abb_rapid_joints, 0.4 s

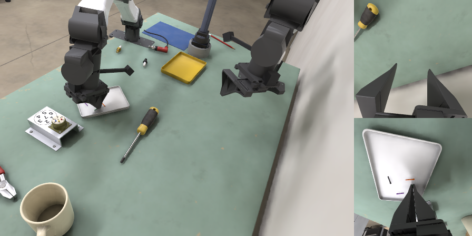R joints 13 48 60 64 96 35, 515 -192 17, 17 -7 -98, 38 92 0, 3. L joints 12 28 59 87 89 52, 428 182 166, 10 -4 -99, -64 76 -10, 75. Camera 974 135 555, -69 -12 -71, -32 94 15
T_ROB_R: MoveAbsJ [12.5,47.7,60.0,63.8,96.0,34.5], vmax, fine, tool0;
T_ROB_R: g_MoveTo 3.0;
T_ROB_L: MoveAbsJ [12.1,28.1,58.8,87.0,88.9,52.4], vmax, fine, tool0;
T_ROB_L: g_MoveTo 75.0;

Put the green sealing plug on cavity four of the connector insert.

T_ROB_R: MoveAbsJ [12.5,48.3,57.2,66.4,96.1,35.6], vmax, fine, tool0;
T_ROB_R: g_MoveTo 0.0;
